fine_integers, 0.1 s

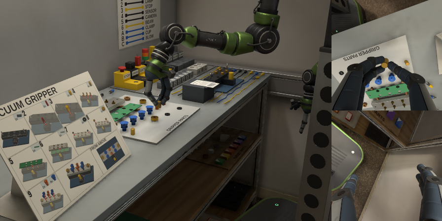R 146 -235 721, 44 -24 -87, 64 -59 49, 126, tips 0 -75 146, 12 74 147, -12 74 147. L 279 619 991, 0 -5 -100, 12 99 -5, 4, tips 0 10 145, 12 -13 146, -12 -10 146. Base. Camera -643 1526 1440, 65 -67 -35, -71 -70 1
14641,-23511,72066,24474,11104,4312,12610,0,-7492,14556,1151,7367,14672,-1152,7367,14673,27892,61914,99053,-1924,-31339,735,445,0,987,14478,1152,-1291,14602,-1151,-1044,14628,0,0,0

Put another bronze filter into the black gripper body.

14650,-23510,72064,24486,11112,4302,12610,0,-7483,14560,1151,7360,14675,-1152,7360,14675,30181,55809,100786,-2190,-31253,848,0,0,188,14165,1151,-607,14335,-1152,-479,14412,10,6,0
